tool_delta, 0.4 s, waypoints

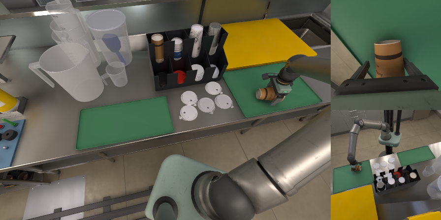R 586 634 455, 14 99 -1, 11 0 99, 96. Base. Head 20 60. Camera 672, 0 87 50, 100 0 0

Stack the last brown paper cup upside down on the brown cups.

R522500497500448500500 B500500500
